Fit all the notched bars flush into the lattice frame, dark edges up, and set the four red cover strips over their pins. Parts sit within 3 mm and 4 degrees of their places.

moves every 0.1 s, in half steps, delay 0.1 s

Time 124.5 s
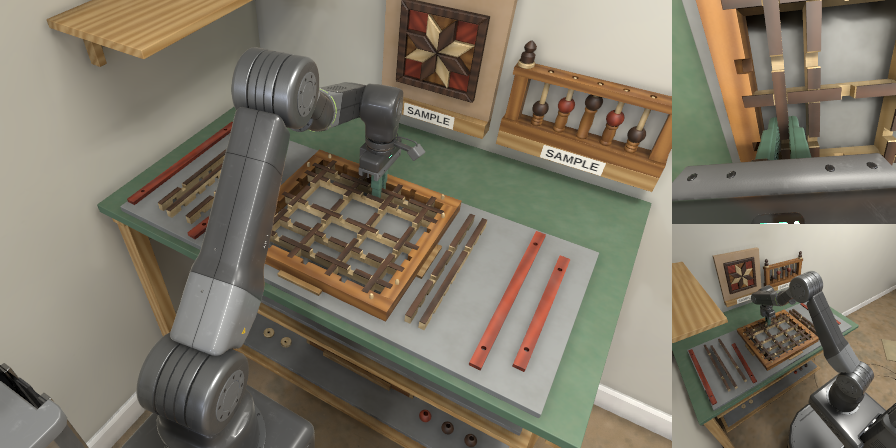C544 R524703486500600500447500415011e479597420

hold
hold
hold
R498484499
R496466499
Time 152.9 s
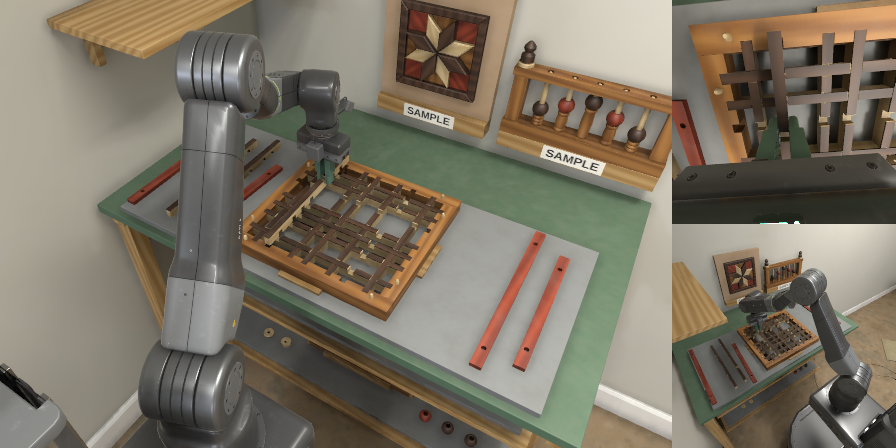C544 R493695488501600502585500448011e462587415

R499508498
R497504495500500500500
R498504493
R500506494498500501500
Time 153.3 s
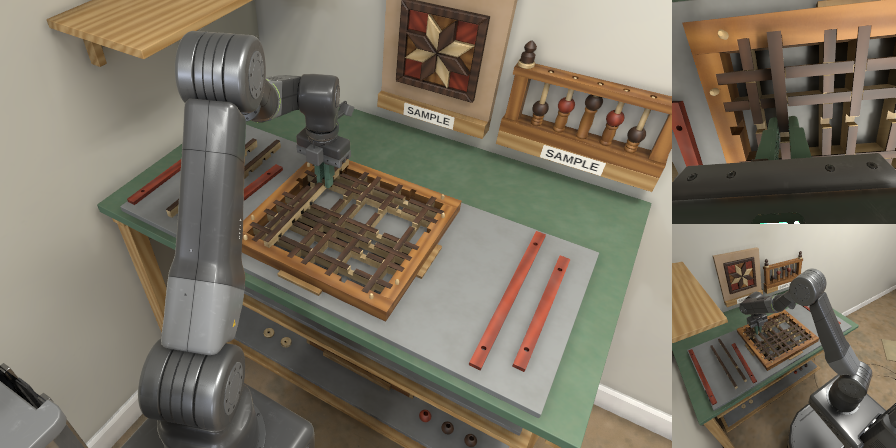C544 R493697488501600502585500447011e462587415

R499510496
R499510496498500501500
R499510498498500501500
R501512498
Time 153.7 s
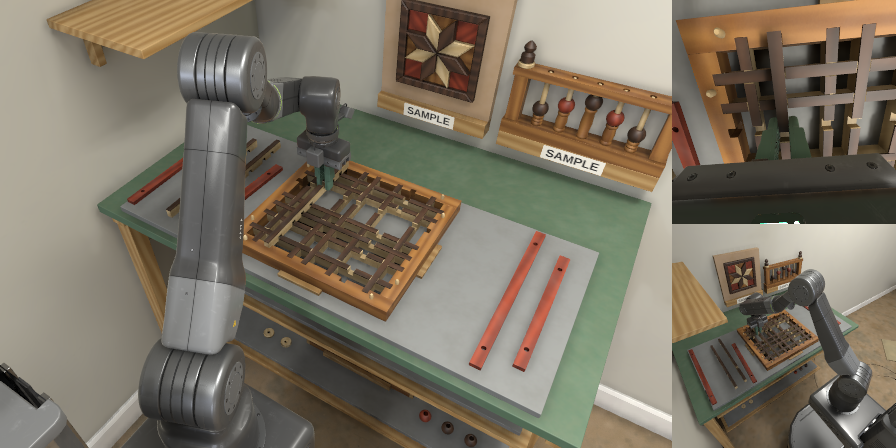C544 R493699488500600501585500447012e462588416

R501512498
R501510498
R499510498
R501512498502500499500
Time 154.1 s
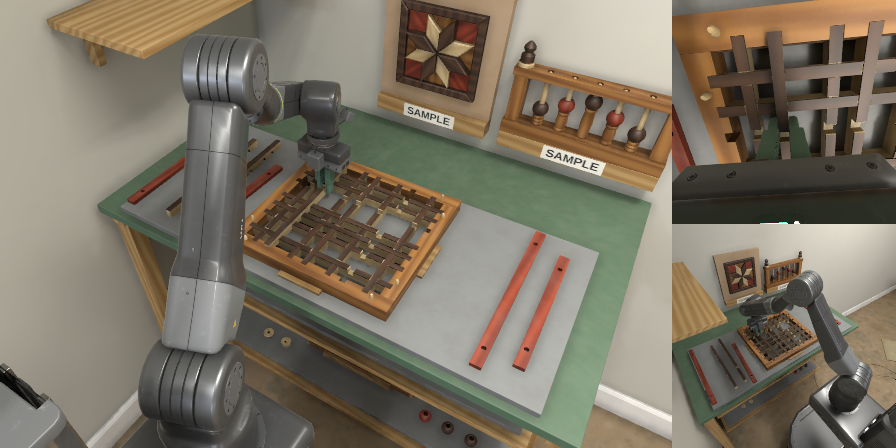C544 R493701488500600500585500447012e462590418

R501510498
hold
hold
R501498498
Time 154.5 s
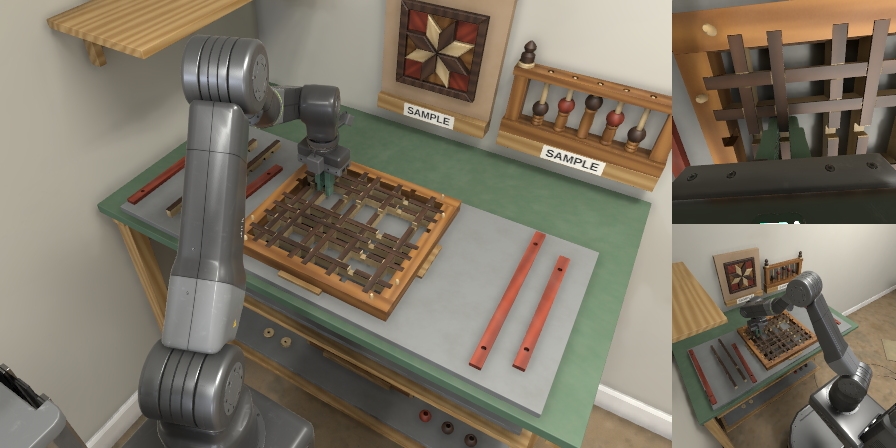C544 R493703488501600501585500447011e462590418

hold
hold
hold
R501498498500500500511
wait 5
